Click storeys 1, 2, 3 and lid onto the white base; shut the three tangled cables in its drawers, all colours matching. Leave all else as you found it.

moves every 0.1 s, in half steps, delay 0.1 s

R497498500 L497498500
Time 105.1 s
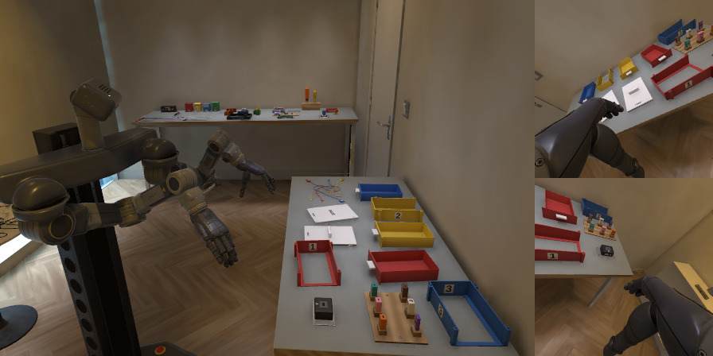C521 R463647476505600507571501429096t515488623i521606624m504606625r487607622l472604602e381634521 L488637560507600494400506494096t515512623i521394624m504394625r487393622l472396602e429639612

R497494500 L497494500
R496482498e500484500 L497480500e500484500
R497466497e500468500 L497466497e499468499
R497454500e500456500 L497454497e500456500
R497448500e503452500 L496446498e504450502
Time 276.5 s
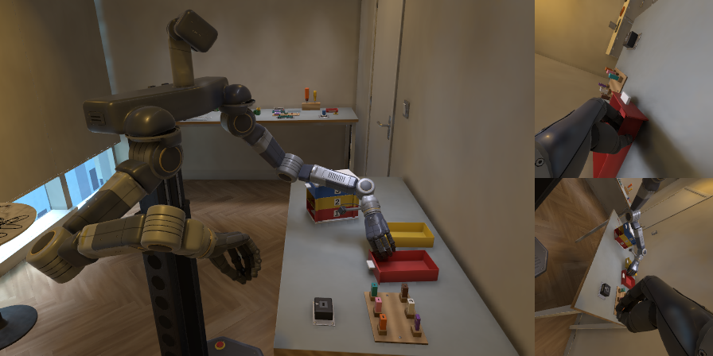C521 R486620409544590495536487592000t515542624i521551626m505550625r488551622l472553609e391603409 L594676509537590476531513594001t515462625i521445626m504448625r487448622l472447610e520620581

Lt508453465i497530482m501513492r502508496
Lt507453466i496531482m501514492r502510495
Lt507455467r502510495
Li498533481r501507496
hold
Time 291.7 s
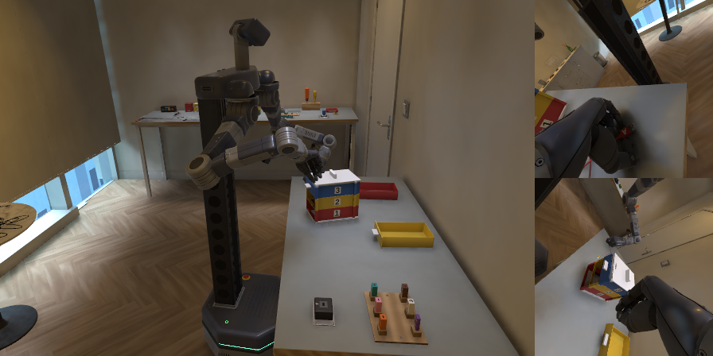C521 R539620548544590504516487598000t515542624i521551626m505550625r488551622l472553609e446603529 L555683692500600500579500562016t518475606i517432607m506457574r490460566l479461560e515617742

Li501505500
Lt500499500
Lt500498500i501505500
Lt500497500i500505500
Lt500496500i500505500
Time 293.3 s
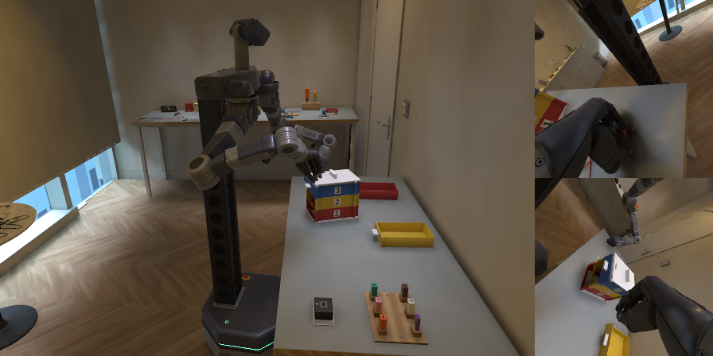C521 R539620548544590504516487598000t515542624i521551626m505550625r488551622l472553609e446603529 L555683692500600500579500562003t518467607i518441608m506456568r490460560l479461555e515617742

L499468501m500500497r500499497l500499498
L499464501500498500500e500486511
L500460500497490500500m500499498l500499498
L501450499494482503500
L503438497493474504500m500499498r499499499l500499499
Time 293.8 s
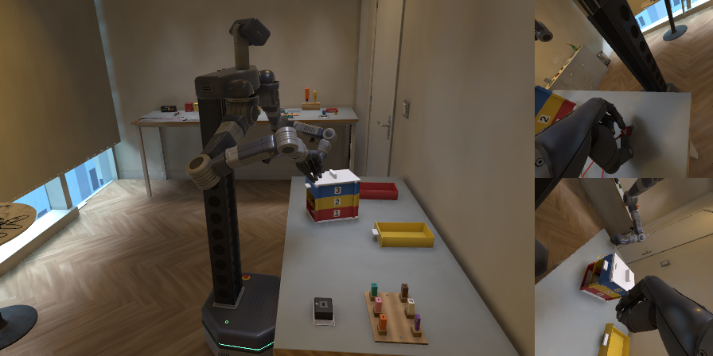C521 R539620548544590504516487598000t515542624i521551626m505550625r488551622l472553609e446603529 L556674692500600498575501566004t518467607i519442608m507456564r491459557l479459552e514615744

L504428496490470504500
L503424494488468505500
L503422494490466507500r500498499e478494509
L503422494490466507500e481492509
L504422496488466505500e480496508
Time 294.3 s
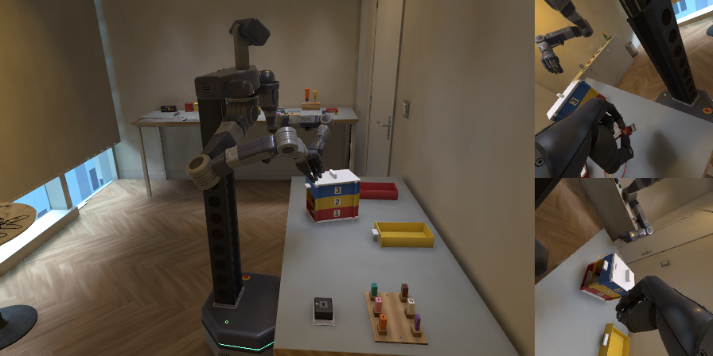C521 R539620548544590504516487598000t515542624i521551626m505550625r488551622l472553609e446603529 L557653690497599489552511585004t518467607i519442608m507455562r490458556l478458551e508614746

L504424496488468505500e480498505
L503424494488468505500e481496504
L503422494488466505500e483496505
L503422497488466505500e484496507
L503422497490468504500e486492508
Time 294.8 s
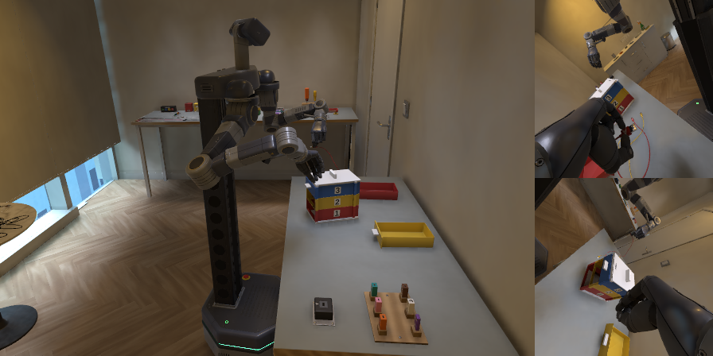C521 R539620548544590504517487598000t515542624i521551626m505550625r488551622l472553609e446603529 L559631688497597477521523595004t518467607i519442608m507455562r490457556l478458551e503613748

L503418494490468504500e490488510
L503410494490470501500e494482514
L500402494490472498500e498474518
L499398496490474498500e501468521
L500396497490474498500e503462524
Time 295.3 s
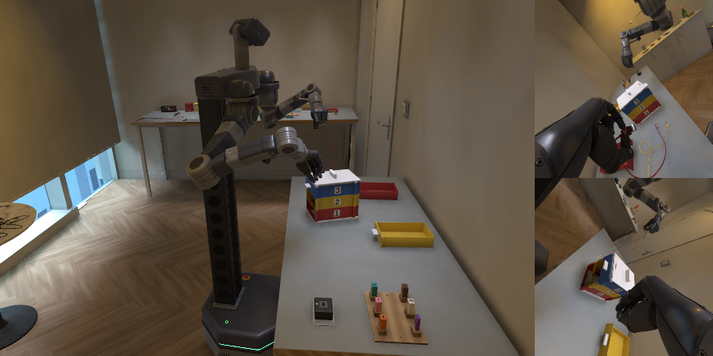C521 R539620548544590504516487598000t515542624i521551626m505550625r488551622l472553609e446603529 L560609687503595469496531595004t518467607i519442608m507455562r490457556l478458551e500608752

L502394496490474498500e516466520
L500396494490474495500e524472514
L500396494490474495500e531472512
L499394496490474498500e533460515
L499396496490474498500e523442522
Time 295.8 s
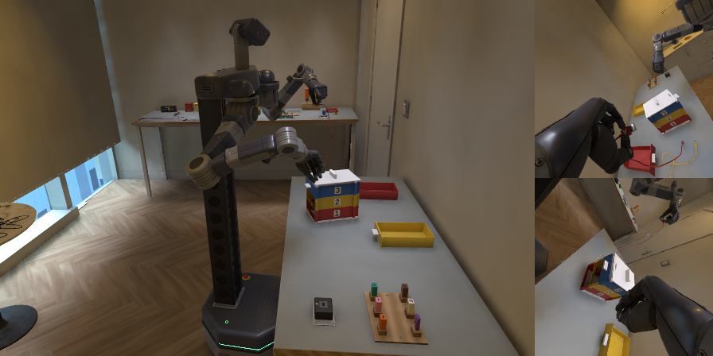C521 R539620548544590504516487598000t515542624i521551626m505550625r488551622l472553609e446603529 L561577685515592463471540587004t518467607i519442608m507455562r490457556l478458551e505598757

L502396496490474495500e508426526
L501394501490472495500e515430519
L503394509489472497500e519434512
L506402519490470498500e510434510
L510414532493468498500e508442506
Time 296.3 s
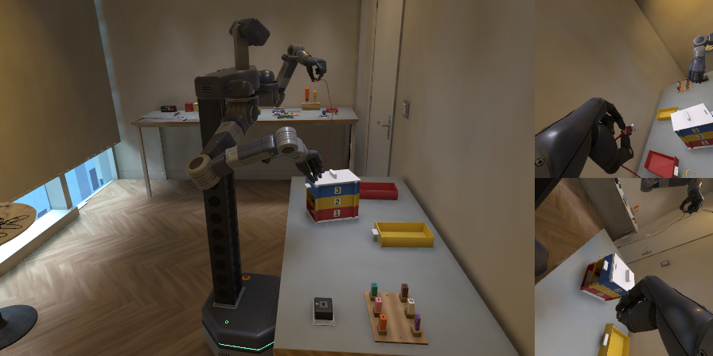C521 R539620549544590504516487598000t515542624i521551626m505550625r488551622l472553609e446603529 L562550685527588461453547574004t518467607i519442608m507455562r490457556l478458551e510579763

L510426543497468497500e501450504
L511438547499468499500e498460504
L508454544500472500500e504468502
L507468534500482500500e500478500
L505482523500490500500
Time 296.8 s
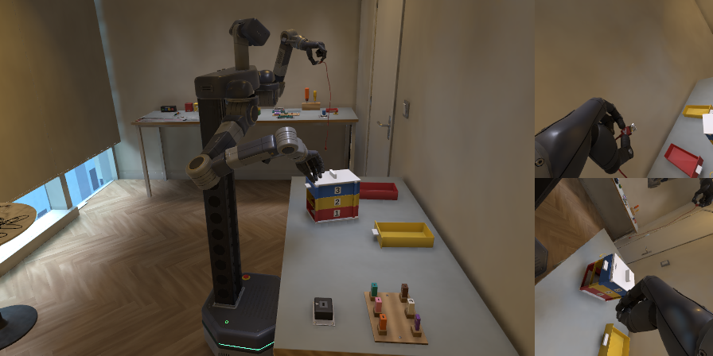C521 R539620549544590504517487598000t515542624i521551626m505550625r488551622l472553609e446603529 L566531696538587468434550556004t518467607i519442608m507455562r490457556l478458551e511566764

hold
L496498501501498499500
hold
L497500500
B501499498
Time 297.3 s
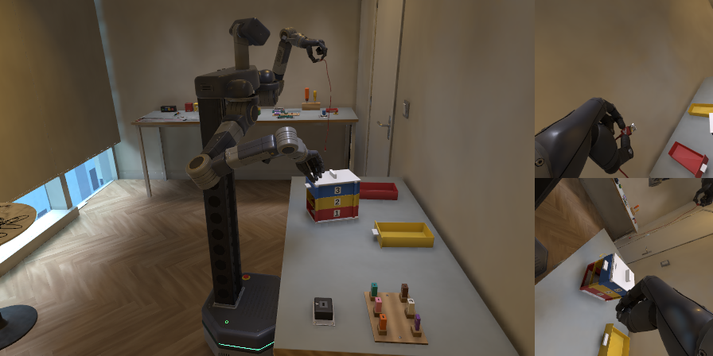C521 R539620549544590504516487598000t515542624i521551626m505550625r488551622l472553609e446603529 L567529699540587470431550553004t518467607i519442608m507455562r490457556l478458551e510564764

B504494489
B508485472
B513475455
B516469444
B517467440
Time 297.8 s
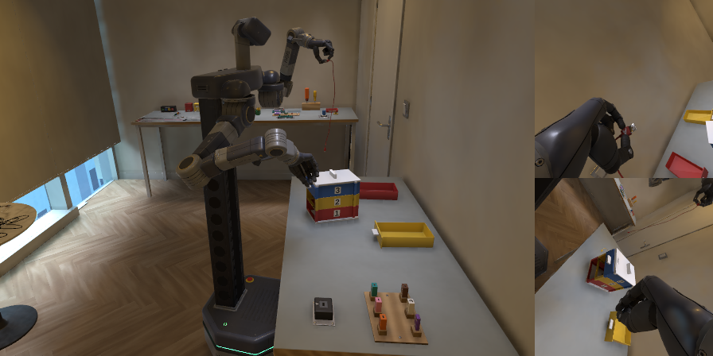C521 R531619534544590499526488596000t515542624i521551626m505550625r488551622l472553609e439603524 L574529682537586466437551559004t518467607i519442608m507455562r490457556l478458551e522564753

B516468443
B514473452
B509482467
B504492484
L499500517497500500500
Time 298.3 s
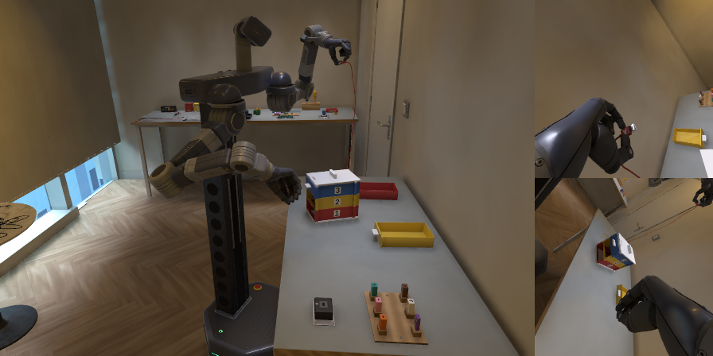C521 R514620506543590493543487589000t515542624i521551626m505550625r488551622l472553609e420603515 L582529643530587461449549570004t518467607i519442608m507455562r490457556l478458551e546564724

hold
hold
hold
hold
hold
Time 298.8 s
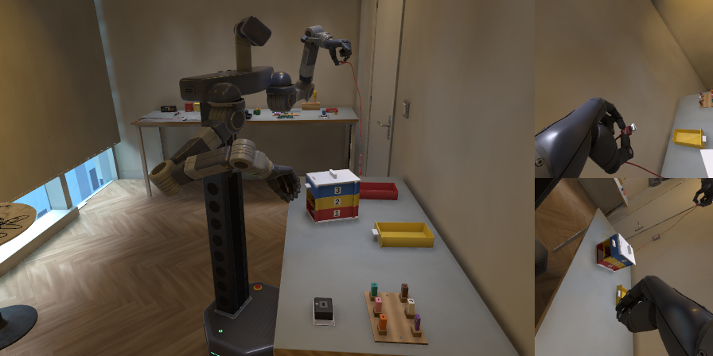C521 R515620508543590492543487589000t515542624i521551626m505550625r488551622l472553609e420603515 L583529646530586460448550569004t518467607i519442608m507455562r490457556l478458551e547564723

hold
hold
hold
hold
hold
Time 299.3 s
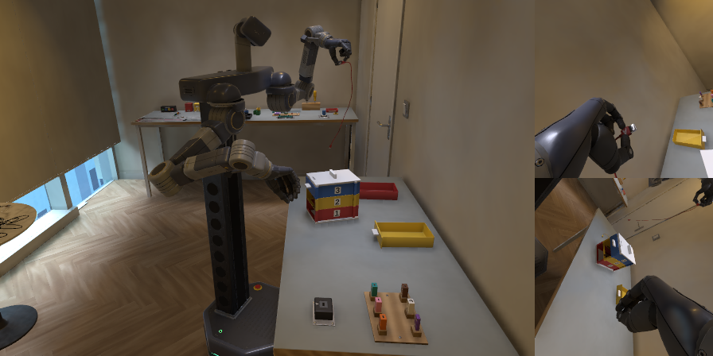C521 R515620508543590492543487589000t515542624i521551626m505550625r488551622l472553609e420603515 L583529645530586460449550569004t518467607i519442608m507455562r490457556l478458551e547564723

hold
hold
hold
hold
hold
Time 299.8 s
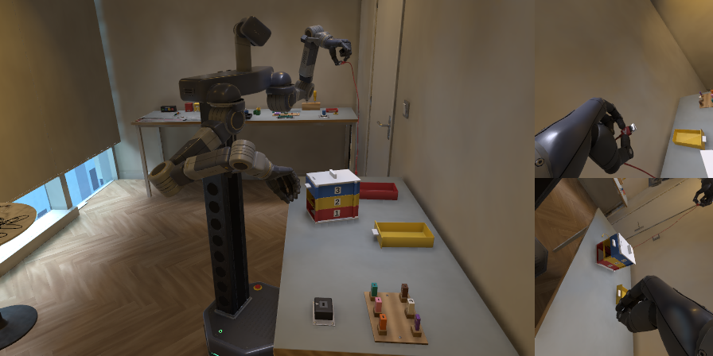C521 R515620508543590492543487589000t515542624i521551626m505550625r488551622l472553609e420603515 L583529645530586460449550569004t518467607i519442608m507455562r490457556l478458551e547564723

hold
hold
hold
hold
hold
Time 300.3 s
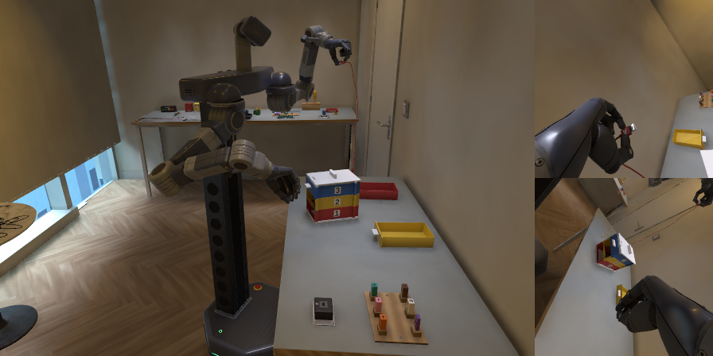C521 R515620508543590492543487589000t515542624i521551626m505550625r488551622l472553609e420603515 L583529645530586460449550569004t518467607i519442608m507455562r490457556l478458551e547564723

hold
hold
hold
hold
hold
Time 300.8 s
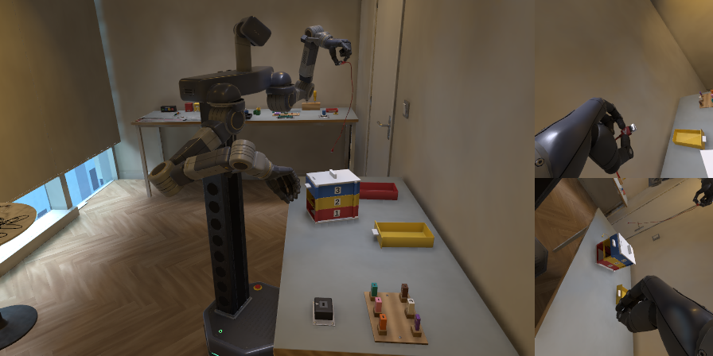C521 R515620508543590492543487589000t515542624i521551626m505550625r488551622l472553609e420603515 L583529645530586460449550569004t518467607i519442608m507455562r490457556l478458551e547564723

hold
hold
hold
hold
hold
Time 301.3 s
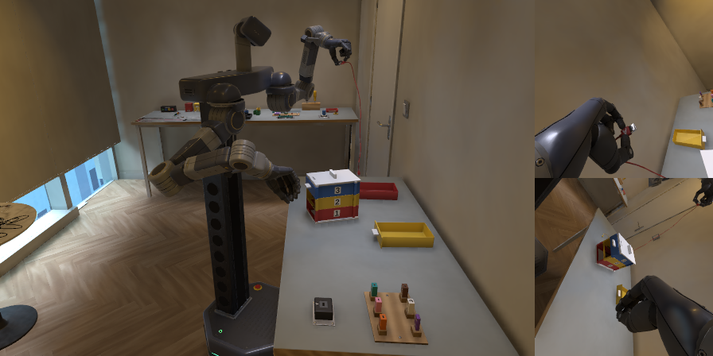C521 R515620508543590492543487589000t515542624i521551626m505550625r488551622l472553609e420603515 L583529645530586460449550569004t518467607i519442608m507455562r490457556l478458551e547564723

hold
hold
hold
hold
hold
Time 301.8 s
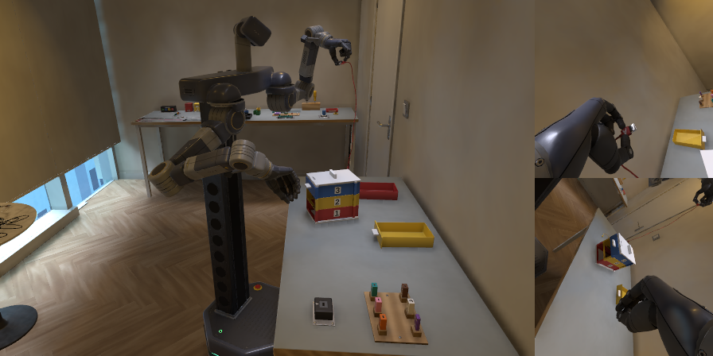C521 R515620508543590492543487589000t515542624i521551626m505550625r488551622l472553609e420603515 L583529645530586460449550569004t518467607i519442608m507455562r490457556l478458551e547564723

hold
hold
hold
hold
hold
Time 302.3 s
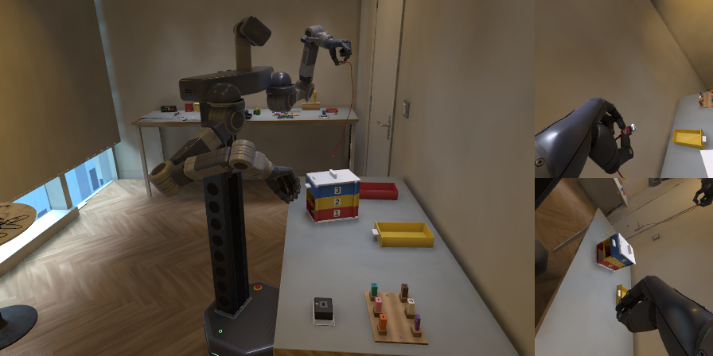C521 R515620508543590492543487589000t515542624i521551626m505550625r488551622l472553609e420603515 L583529645530586460449550569004t518467607i519442608m507455562r490457556l478458551e547564723

L511504500500498500500
L528510498500494500500
L544524497500492500500
L552536498500492500500
L552540498500494500500
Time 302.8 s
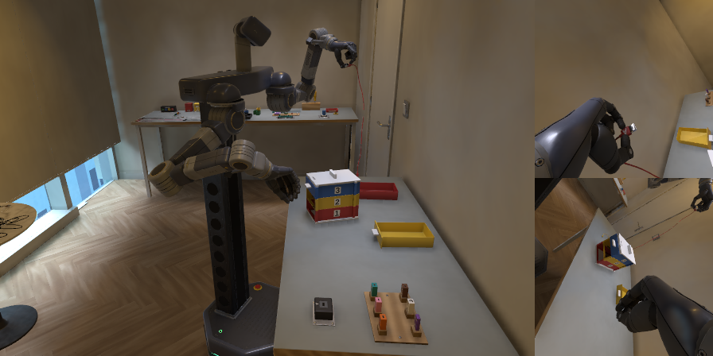C521 R515620508543590492543487589000t515542624i521551626m505550625r488551622l472553609e420603515 L591533644532587461445550567004t518467607i519442608m507455562r490457556l478458551e548566722

L547538497500494500500e504526496
L533530500
L517518501500496497500
L507508499
L500502500
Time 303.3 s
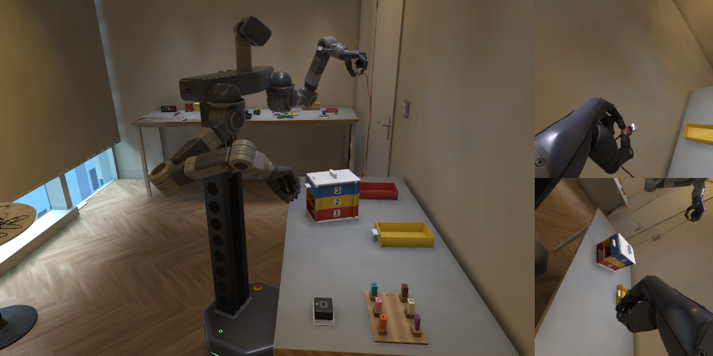C521 R515620508543590492543487589000t515542624i521551626m505550625r488551622l472553609e420603515 L601541644533587463443550565004t518467607i519442608m507455562r490457556l478458551e550573721

L499500501500500500500
hold
hold
hold
hold
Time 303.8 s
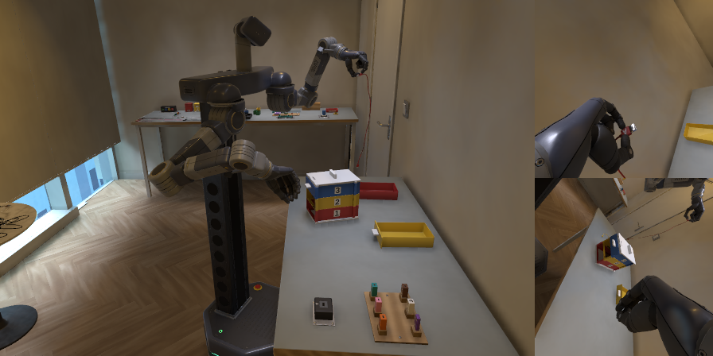C521 R515620508543590492543487589000t515542624i521551626m505550625r488551622l472553609e420603515 L601541644533587463443550565004t518467607i519442608m507455562r490457556l478458551e550573721

hold
L496498501
hold
L496498501
hold
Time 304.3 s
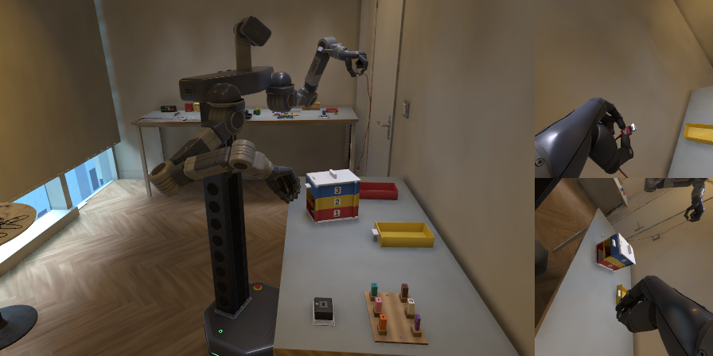C521 R515620508543590492543487589000t515542624i521551626m505550625r488551622l472553609e420603515 L601541644534587463443550565004t518467607i519442608m507455562r490457556l478458551e550573721

hold
hold
hold
hold
hold
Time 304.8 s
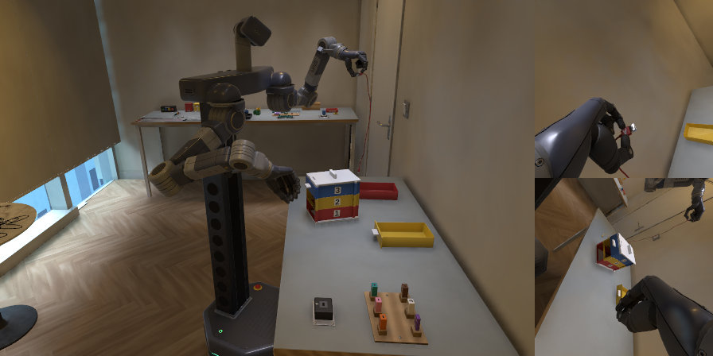C521 R515620508543590492543487589000t515542624i521551626m505550625r488551622l472553609e420603515 L601541644534587463443550565004t518467607i519442608m507455562r490457556l478458551e550573721

hold
hold
hold
hold
hold
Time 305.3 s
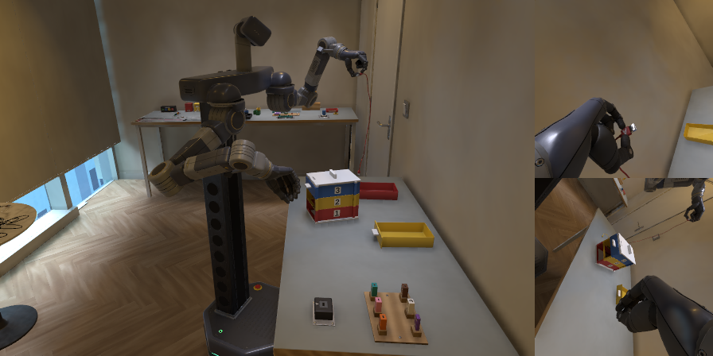C521 R515620508543590492543487589000t515542624i521551626m505550625r488551622l472553609e420603515 L601541644534587463443550565004t518467607i519442608m507455562r490457556l478458551e550573721

hold
hold
hold
hold
hold
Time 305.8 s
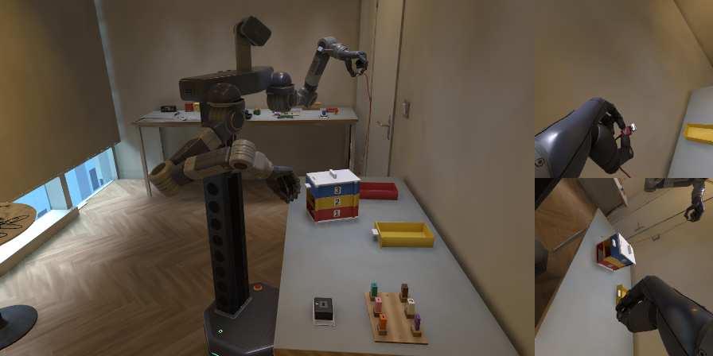C521 R515620508543590492543487589000t515542624i521551626m505550625r488551622l472553609e420603515 L601541644534587463443550565004t518467607i519442608m507455562r490457556l478458551e550573721

hold
Lt501493496
hold
hold
hold
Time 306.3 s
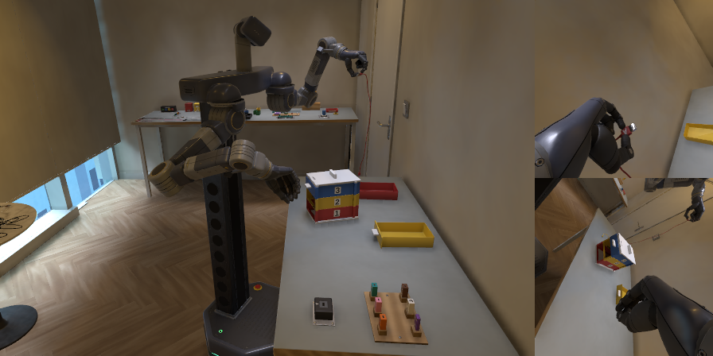C521 R515620508543590492543487589000t515542624i521551626m505550625r488551622l472553609e420603515 L601541644534587463443550565004t518467607i519442608m507455562r490457556l478458551e550573721

hold
hold
hold
hold
hold
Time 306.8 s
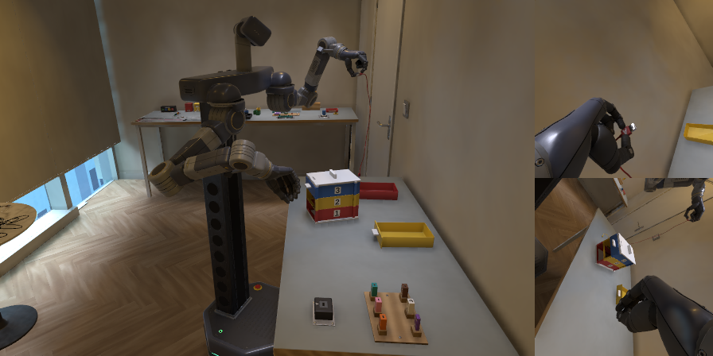C521 R515620508543590492543487589000t515542624i521551626m505550625r488551622l472553609e420603515 L601541644534587463443550565004t518467607i519442608m507455562r490457556l478458551e550573721

hold
hold
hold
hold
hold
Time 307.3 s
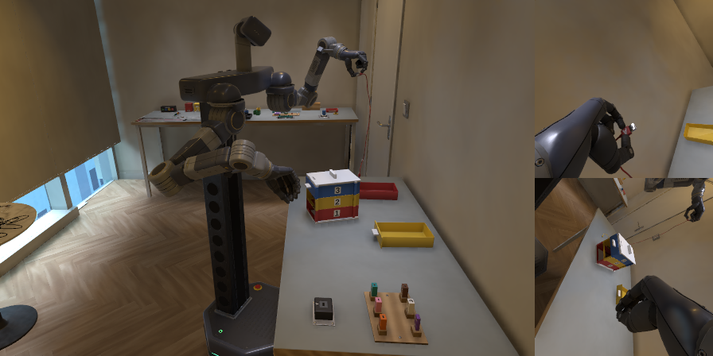C521 R515620508543590492543487589000t515542624i521551626m505550625r488551622l472553609e420603515 L601541644534587463443550565004t518467607i519442608m507455562r490457556l478458551e550573721

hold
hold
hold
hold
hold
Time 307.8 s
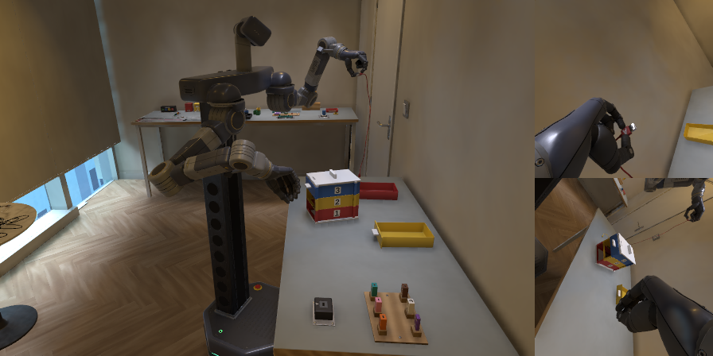C521 R515620508543590492543487589000t515542624i521551626m505550625r488551622l472553609e420603515 L601541644534587463443550565004t518467607i519442608m507455562r490457556l478458551e550573721

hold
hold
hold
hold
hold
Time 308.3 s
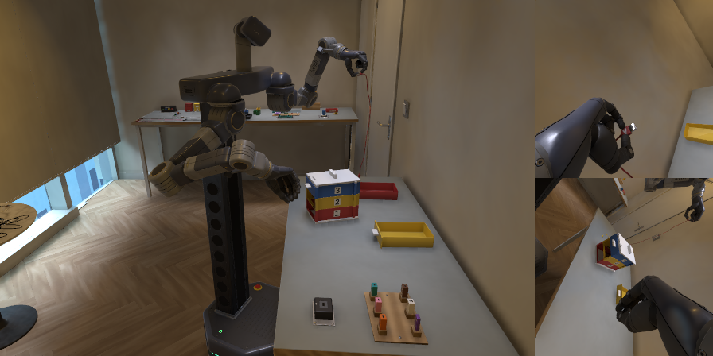C521 R515620508543590492543487589000t515542624i521551626m505550625r488551622l472553609e420603515 L601541644534587463443550565004t518467607i519442608m507455562r490457556l478458551e550573721

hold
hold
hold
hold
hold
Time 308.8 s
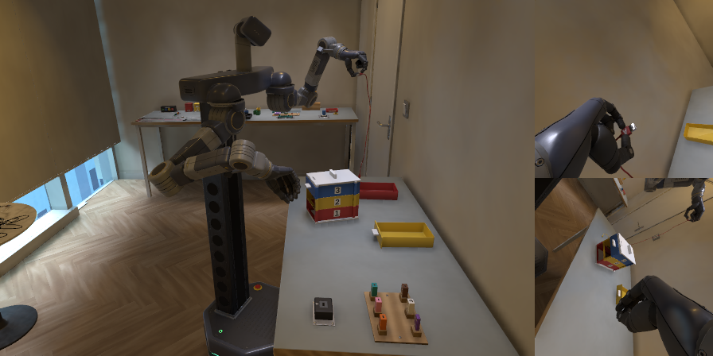C521 R515620508543590492543487589000t515542624i521551626m505550625r488551622l472553609e420603515 L601541644534587463443550565004t518467607i519442608m507455562r490457556l478458551e550573721

L502516487
L507534475
L505548473
L501556480e492544497
L495560491e480550499
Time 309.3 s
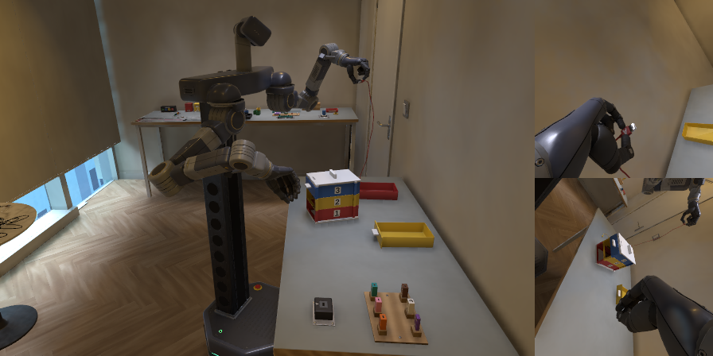C521 R515620508543590492543487589000t515542624i521551626m505550625r488551622l472553609e420603515 L603550639533587463443550565004t518467607i519442608m507455562r490457556l478458551e551578719

L497560503e476554498
L522554518501502501500e485550492
L551546526501504501500e498540486
L567542531501504501500
L571542532503502503500
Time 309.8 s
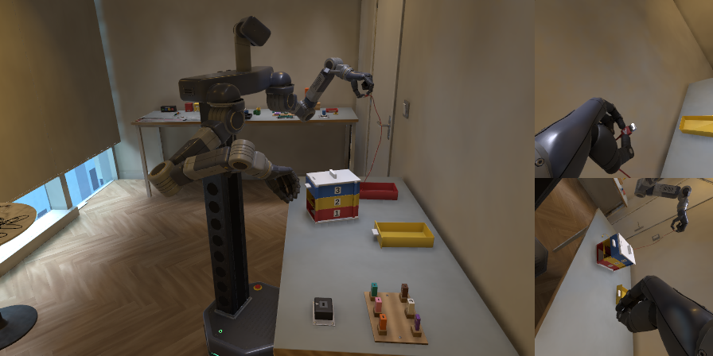C521 R515620508543590492543487589000t515542624i521551626m505550625r488551622l472553609e420602515 L610565642532587462444549566004t518467607i519442608m507455562r490457556l478458551e547591718

L570544531503502503500
L565544532503504500500
L561546533503508500500e513510488
L560552532504510502500
L560556532504512502500
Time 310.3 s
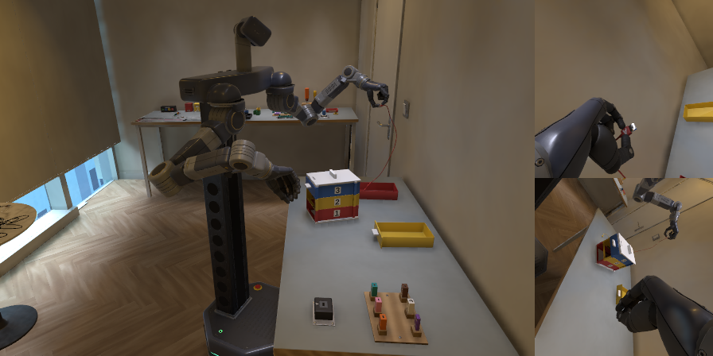C521 R515620508543590492543487589000t515542624i521551626m505550625r488551622l472553609e420603515 L629578651528589463446546570004t518467607i519442608m507455562r490457556l478458551e551597713

L557558529504514502500
L553560527504514502500
L543564526504514502500
L514564515507520502500e515498489
L483562502511528503500
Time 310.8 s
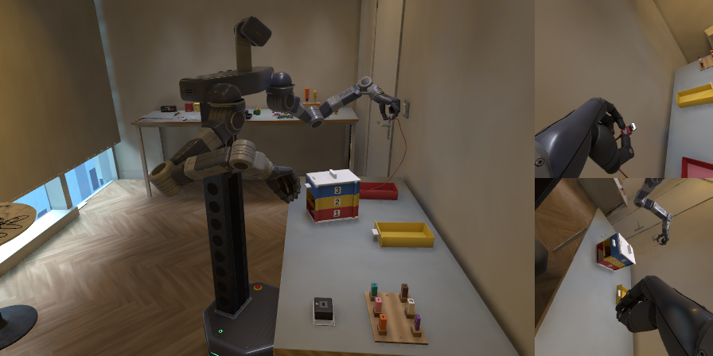C521 R515620508543590492543487589000t515542624i521551626m505550625r488551622l472553609e420603515 L643596658520591463456542579004t518467607i519442608m507455562r490457556l478458551e557598707

L458560490514530503500
L444560481514532503500
L438558481514532503500
L438558484514532503500
L439560491514532503500e484516501
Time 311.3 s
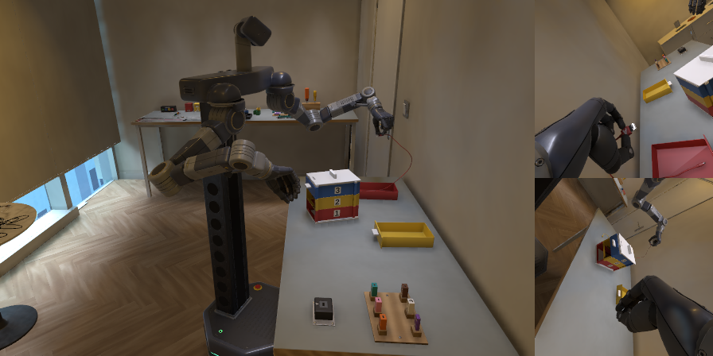C521 R515620508543590492543487589000t515542624i521551626m505550625r488551622l472553609e420603515 L630614655507595470481530593004t518467607i519442608m507455562r490457556l478458551e556602706

L441560498513532502500e481516504
L440562506511532500500e477520502
L440562512510530499500e476520501
L440562515510530499500
L441562516511530500500
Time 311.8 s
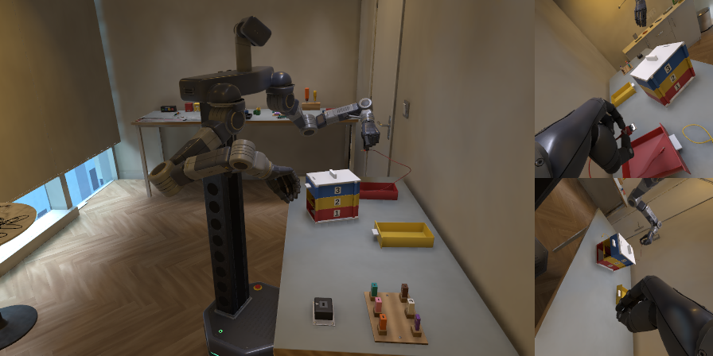C521 R515620508543590492543487589000t515542624i521551626m505550625r488551622l472553609e420603515 L615630655500598480508520598004t518467607i519442608m507455562r490457556l478458551e550608706

L441562516513530499500
L441562519511530498500
L445556523510530499500e472512505
L449550528510526499500e473506509
L455544534510524496500
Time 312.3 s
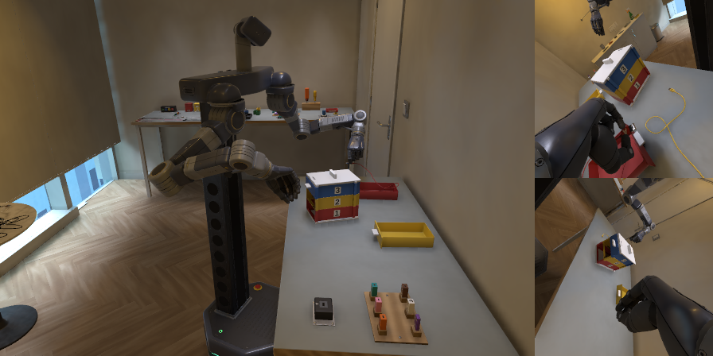C521 R515620508543590492543487589000t515542624i521551626m505550625r488551622l472553609e420603515 L598648662497600492538509592004t518467607i519442608m507455562r490457556l478458551e542613706

L458540540509522495500
L459538544509520495500e468490521
L460538545509520495500e468482527
L460538545509522495500t499493496e469484523
L460536542509522495500e471480524
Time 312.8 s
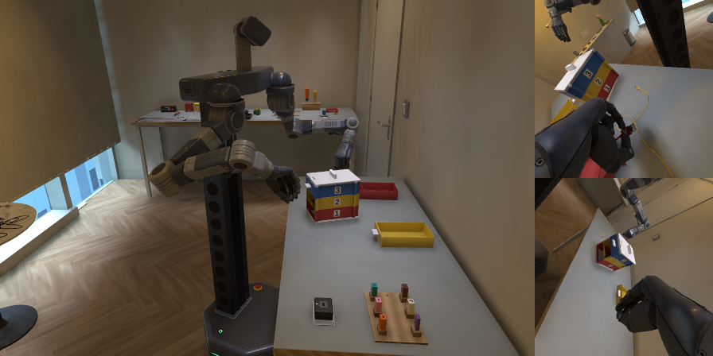C521 R515620508543590492543487589000t515542624i521551626m505550625r488551622l472553609e420602515 L586660674501600500557499582004t518467607i519442608m507455562r490457556l478458551e532613711

L468528536507516496500e477480522
L476522527506512497500e484482518
L487512515e493488510
hold
L497498500500500500500
